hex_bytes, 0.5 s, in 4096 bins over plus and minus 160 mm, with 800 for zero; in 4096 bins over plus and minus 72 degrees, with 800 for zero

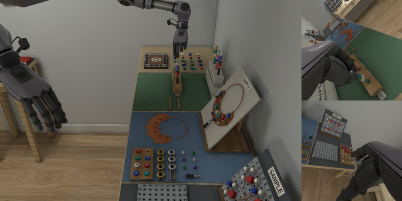R -275 403 551, 0 100 0, 87 0 -49, 96, tips 15 -12 123, 26 105 124, 5 106 125, -16 106 122, -40 102 103. L 136 621 1399, 0 100 -1, 24 1 97, 3, tips 16 -38 124, 21 -54 125, 5 -58 126, -12 -43 55, -28 -40 51. Base. Camera 777, -1 55 83, 100 1 0

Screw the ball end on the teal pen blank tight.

8008008008008008000008008008008008008008008008008008008008008008008097FF7FF800800800FFF80080080080080080080080D7FB800800800800800800800800800
